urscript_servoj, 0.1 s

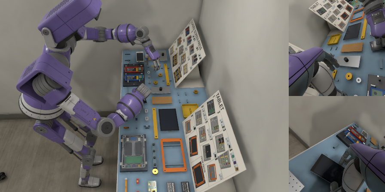R joints 58 16 -56 87 68 -74 -54, 404 61 8, 0 0 -100, -23 97 0, 30, tips 16 16 108, 16 78 109, 6 44 67, -10 41 59. L joints 50 51 -23 97 74 -72 -28, 505 264 121, 0 0 -100, -67 74 0, 64, tips 15 -7 125, 24 -86 125, 7 -86 125, -10 -40 66. Torso joints 476. Base. Camera 429 -907 1112, 2 68 -74, 100 -2 0
servoj([1.0122, 0.2714, -0.9748, 1.5104, 1.1955, -1.2909, -0.9434]) # right
rq_move(175) # right
set_thumb([0.016, 0.016, 0.108]) # right
set_index([0.016, 0.078, 0.109]) # right
set_middle([0.006, 0.044, 0.067]) # right
set_ring([-0.010, 0.041, 0.059]) # right
servoj([0.8667, 0.8841, -0.3940, 1.6964, 1.2892, -1.2628, -0.4824]) # left
rq_move(85) # left
set_thumb([0.015, -0.007, 0.125]) # left
set_index([0.024, -0.086, 0.125]) # left
set_middle([0.007, -0.086, 0.125]) # left
set_ring([-0.010, -0.040, 0.066]) # left
set_torso([0.476])
set_base([0.000, 0.000, 0.0000])

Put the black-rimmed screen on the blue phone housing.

servoj([1.0411, 0.2796, -0.9610, 1.5720, 1.2071, -1.3367, -0.8841]) # right
rq_move(216) # right
set_thumb([0.016, 0.026, 0.106]) # right
set_index([0.017, 0.069, 0.107]) # right
set_middle([0.006, 0.044, 0.065]) # right
set_ring([-0.010, 0.041, 0.057]) # right
set_ring([-0.010, -0.041, 0.065]) # left
set_base([0.000, 0.000, -0.0001])
